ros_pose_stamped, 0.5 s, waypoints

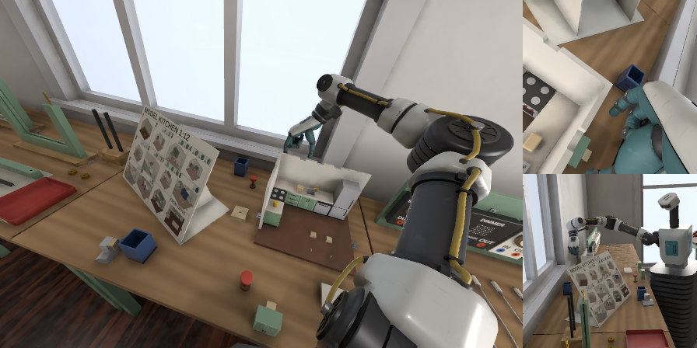R 413 -578 192, -18 -3 -98, 82 54 -16, 47, tips 15 4 124, 15 89 126, 6 43 74, -10 40 66, -21 39 59. Base. Head -45 30. Camera 144 -70 503, 51 -61 -60, -70 -71 12
pose: {position: {x: 0.4128, y: -0.5785, z: 0.1916}, orientation: {x: -0.476, y: -0.875, z: 0.055, w: 0.071}}
gripper: {position: 0.0470}
thumb: {thumb_x: 0.0152, thumb_y: 0.0045, thumb_z: 0.1242}
index: {index_x: 0.0153, index_y: 0.0894, index_z: 0.1256}
middle: {middle_x: 0.0063, middle_y: 0.0434, middle_z: 0.0742}
ring: {ring_x: -0.0095, ring_y: 0.0402, ring_z: 0.0658}
little: {little_x: -0.0213, little_y: 0.0385, little_z: 0.0592}
base: {forward: 0.0000, left: 0.0000, turn_left: 0.000}
head: {pan: -0.787, tilt: 0.523}

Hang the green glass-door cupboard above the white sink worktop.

pose: {position: {x: 0.4081, y: -0.5862, z: 0.0902}, orientation: {x: -0.495, y: -0.858, z: 0.024, w: 0.132}}
gripper: {position: 0.0469}
thumb: {thumb_x: 0.0152, thumb_y: 0.0046, thumb_z: 0.1242}
index: {index_x: 0.0153, index_y: 0.0896, index_z: 0.1256}
middle: {middle_x: 0.0063, middle_y: 0.0434, middle_z: 0.0736}
ring: {ring_x: -0.0096, ring_y: 0.0402, ring_z: 0.0653}
little: {little_x: -0.0208, little_y: 0.0387, little_z: 0.0586}
base: {forward: 0.0001, left: 0.0002, turn_left: 0.000}
